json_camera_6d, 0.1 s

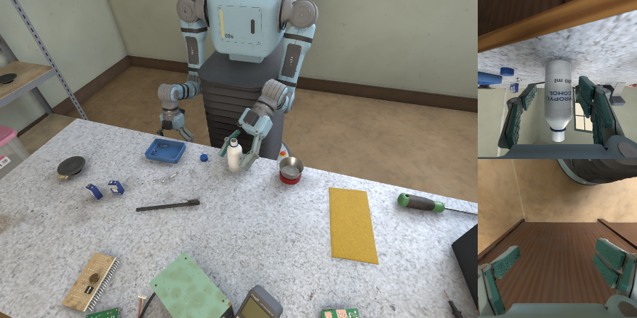R -267 -57 1077, -2 81 58, 94 21 -26, 120. L -14 -3 732, -52 85 -9, 78 43 -45, 73. Camera 1334, -4 -69 -72
{"right": {"position": [-0.267, -0.057, 1.077], "rotation": [0.329, -0.542, 0.773, 0.944, 0.207, -0.257], "gripper": 0.120}, "left": {"position": [-0.014, -0.003, 0.732], "rotation": [0.345, 0.304, 0.888, 0.781, 0.432, -0.451], "gripper": 0.073}}

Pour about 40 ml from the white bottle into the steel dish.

{"right": {"position": [-0.267, -0.057, 1.077], "rotation": [0.329, -0.543, 0.773, 0.944, 0.207, -0.257], "gripper": 0.120}, "left": {"position": [-0.014, -0.003, 0.733], "rotation": [0.344, 0.306, 0.888, 0.783, 0.429, -0.451], "gripper": 0.073}}
